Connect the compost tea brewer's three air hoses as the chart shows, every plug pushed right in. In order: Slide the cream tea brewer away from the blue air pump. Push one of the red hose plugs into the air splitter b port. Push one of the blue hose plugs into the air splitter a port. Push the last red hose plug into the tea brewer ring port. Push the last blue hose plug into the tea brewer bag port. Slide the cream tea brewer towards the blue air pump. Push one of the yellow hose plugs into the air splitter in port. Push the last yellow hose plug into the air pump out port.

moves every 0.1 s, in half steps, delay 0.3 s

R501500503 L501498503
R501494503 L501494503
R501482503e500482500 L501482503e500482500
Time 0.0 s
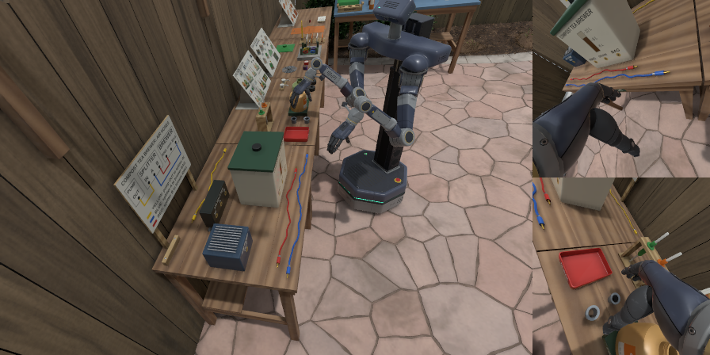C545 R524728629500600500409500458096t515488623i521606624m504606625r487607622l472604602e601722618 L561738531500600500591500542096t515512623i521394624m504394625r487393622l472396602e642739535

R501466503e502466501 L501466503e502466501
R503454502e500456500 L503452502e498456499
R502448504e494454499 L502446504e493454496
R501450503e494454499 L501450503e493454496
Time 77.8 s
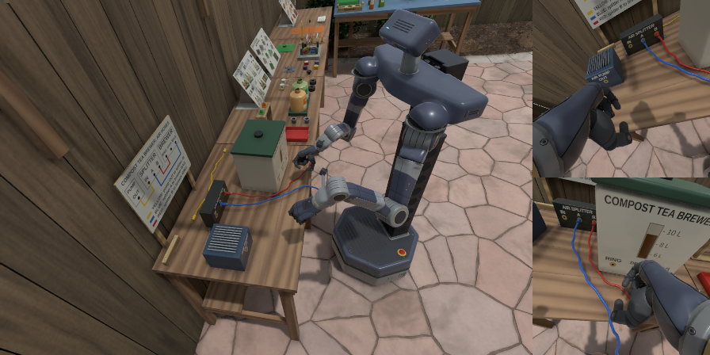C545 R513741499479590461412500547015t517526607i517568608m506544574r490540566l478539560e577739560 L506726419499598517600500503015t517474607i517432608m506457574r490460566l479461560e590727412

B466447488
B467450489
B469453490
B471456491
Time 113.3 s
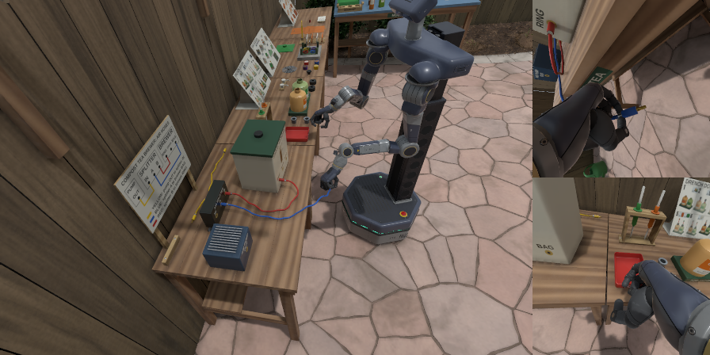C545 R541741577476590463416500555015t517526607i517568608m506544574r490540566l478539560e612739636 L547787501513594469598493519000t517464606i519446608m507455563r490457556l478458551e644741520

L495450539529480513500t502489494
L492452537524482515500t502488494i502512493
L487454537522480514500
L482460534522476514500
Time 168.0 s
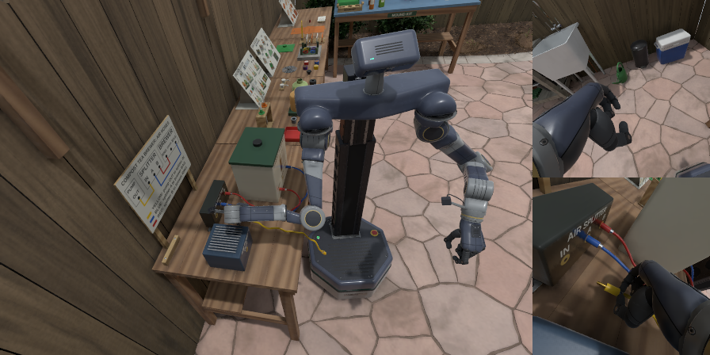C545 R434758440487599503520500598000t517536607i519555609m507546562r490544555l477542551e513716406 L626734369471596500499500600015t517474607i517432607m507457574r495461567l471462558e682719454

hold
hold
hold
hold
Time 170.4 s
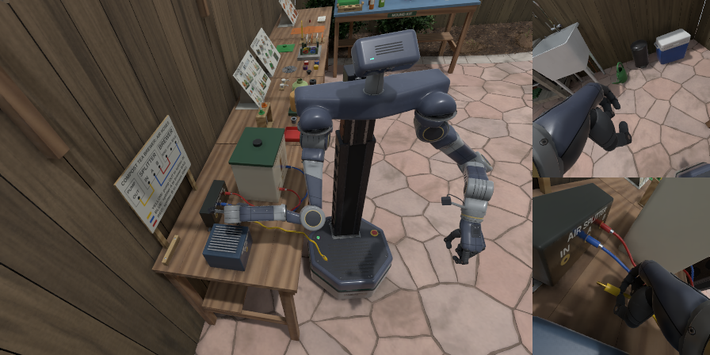C545 R434758440487599503520500598000t517536607i519555609m507546562r490544555l477542551e513716406 L626734369471596500499500600015t517474607i517432607m507457574r495461567l471462558e682719454

hold
hold
hold
hold
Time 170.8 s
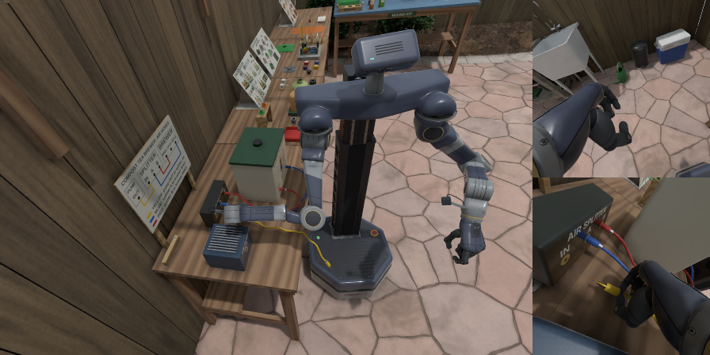C545 R434758440487599503520500598000t517536607i519555609m507546562r490544555l477542551e513716406 L626734369471596500499500600015t517474607i517432607m507457574r495461567l471462558e682719454

hold
hold
hold
hold
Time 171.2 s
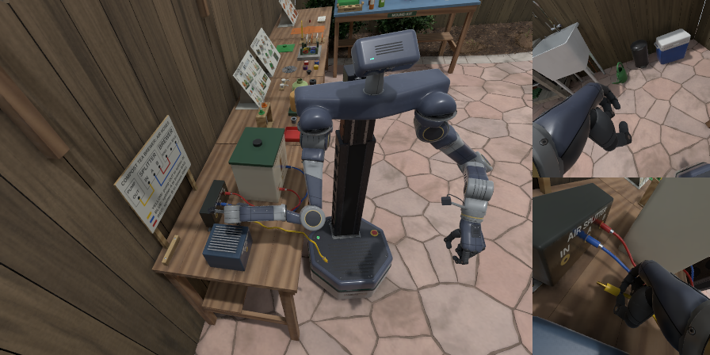C545 R434758440487599503520500598000t517536607i519555609m507546562r490544555l477542551e513716406 L626734369471596500499500600015t517474607i517432607m507457574r495461567l471462558e682719454

hold
hold
hold
hold
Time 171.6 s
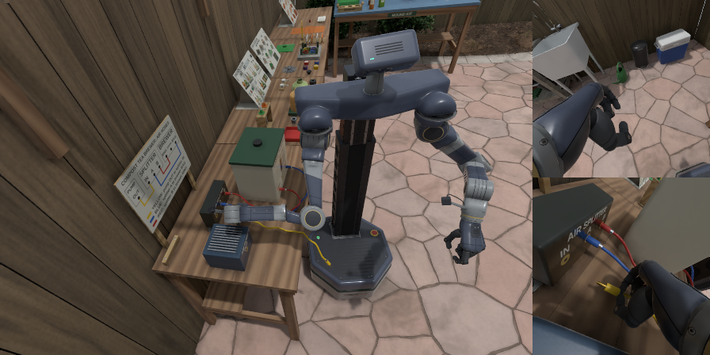C545 R434758440487599503520500598000t517536607i519555609m507546562r490544555l477542551e513716406 L626734369471596500499500600015t517474607i517432607m507457574r495461567l471462558e682719454

hold
hold
hold
hold
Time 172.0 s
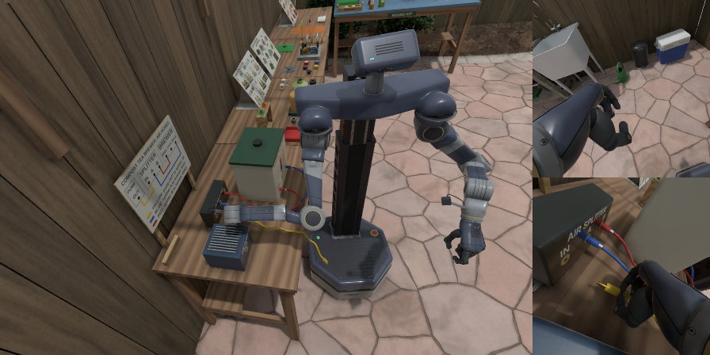C545 R434758440487599503520500598000t517536607i519555609m507546562r490544555l477542551e513716406 L626734369471596500499500600015t517474607i517432607m507457574r495461567l471462558e682719454

hold
hold
hold
hold
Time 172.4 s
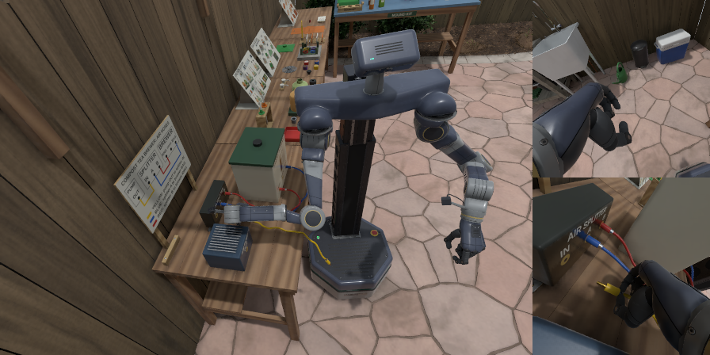C545 R434758440487599503520500598000t517536607i519555609m507546562r490544555l477542551e513716406 L626734369471596500499500600015t517474607i517432607m507457574r495461567l471462558e682719454

hold
hold
R491498504
R481498507
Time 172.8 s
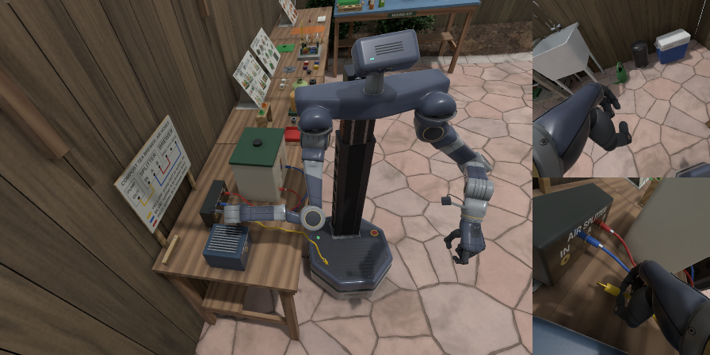C545 R434758440487599503520500598000t517536607i519555609m507546562r490544555l477542551e513716406 L626734369471596500499500600015t517474607i517432607m507457574r495461567l471462558e682719454

R472496511
R464496513e467486496
R461496514e464484497
R464494513
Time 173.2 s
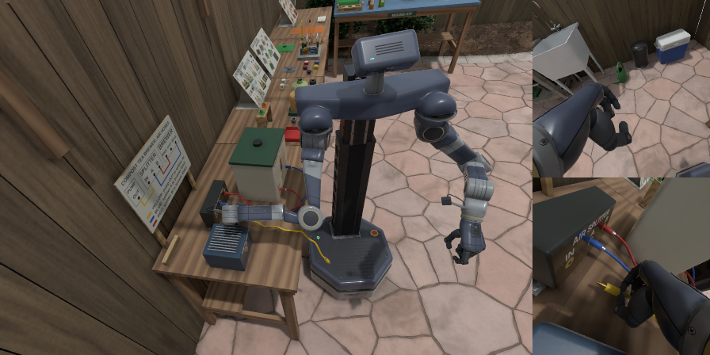C545 R430758441487599503520500598000t517536607i519555609m507546562r490544555l477542551e509715406 L626734369471596500499500600015t517474607i517432607m507457574r495461567l471462558e682719454

R471494513
R479496508
R490498505
R498498503499500502500
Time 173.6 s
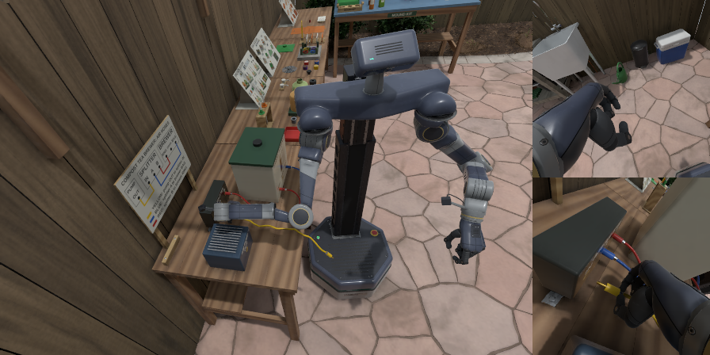C545 R423757443487599503521500598000t517536607i519555609m507546562r490544555l477542551e503712405 L626734369471596500499500600015t517474607i517432607m507457574r495461567l471462558e682719454

hold
hold
hold
R496500502
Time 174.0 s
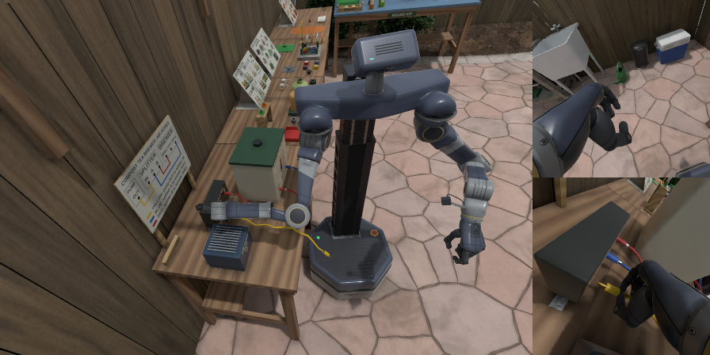C545 R421757444486599503521500598000t517536607i519555609m507546562r490544555l477542551e500711406 L626734369471596500499500600015t517474607i517432607m507457574r495461567l471462558e682719454

R489500503
R485498505
R485498505
R487498502
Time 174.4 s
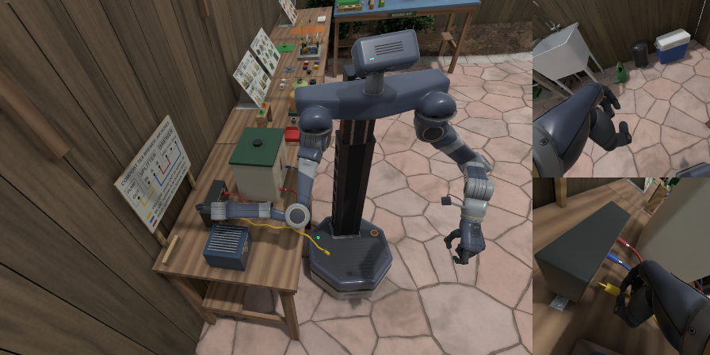C545 R420757444486599503521500598000t517536607i519555609m507546562r490544555l477542551e500711406 L626734369471596500499500600015t517474607i517432607m507457574r495461567l471462558e682719454

R488498500
R488498500t502515491i503487491m500499500r500500501
R486498501t503517490i504484490
R482498503t503519488i504482488
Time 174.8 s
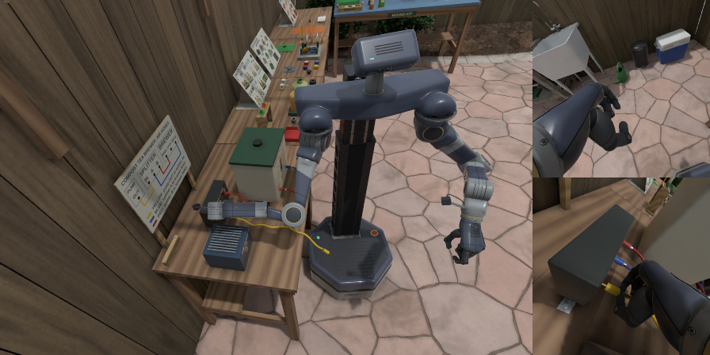C545 R417757445487599503521500598000t517536607i519555609m507546562r490544555l477542551e496710407 L626734369471596500499500600015t517474607i517432607m507457574r495461567l471462558e682719454

R483500501t504521486i505481486
R481500500t504523484i505479484
R478500498t505525482i506477481
R477500500
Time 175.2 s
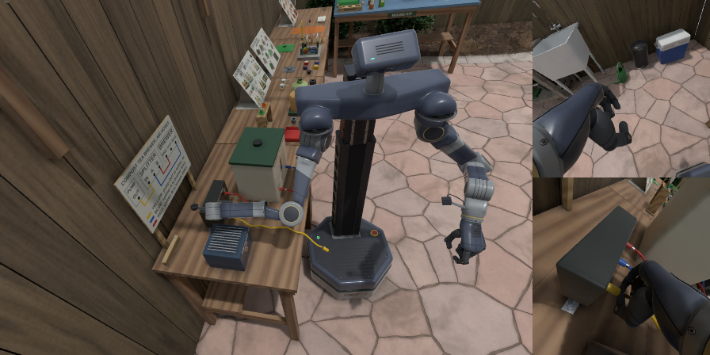C545 R415757444487599503521500598000t517536607i519555609m507545562r490544556l477542551e494710407 L626734369471596500499500600015t517474607i517432607m507457574r495461567l471462558e682719454

R476502502
hold
R476500504
hold
